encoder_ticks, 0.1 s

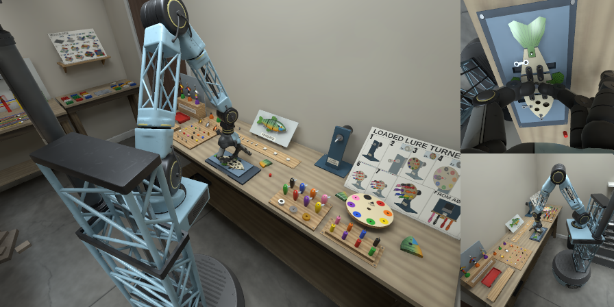R joints -17 30 -25 132 32 24 -4, 528 -45 34, 0 0 -100, 86 -51 0, 4, tips 0 -16 158, 30 120 161, 0 11 160, -30 119 162. Torso joints 525. Base. Camera -332 -458 773, 73 35 -59, 40 -92 -4
1856,2389,1759,3550,2408,2319,2000,4,0,-16,158,30,120,161,0,11,160,-30,119,162,525,0,0,2048

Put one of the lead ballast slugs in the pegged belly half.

1857,2389,1759,3550,2408,2319,2000,9,0,-19,158,30,121,161,0,15,160,-30,120,162,525,0,0,2048
